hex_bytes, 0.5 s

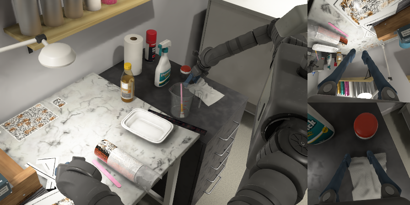R 273 1027 1388, -25 91 34, 80 0 60, 56. L -194 760 563, -26 71 66, -96 -24 -12, 22. Camera 1047, 4 65 76, 100 -6 0

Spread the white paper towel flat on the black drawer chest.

86E7EE7DE85D80974E7FE800800800800800800D26
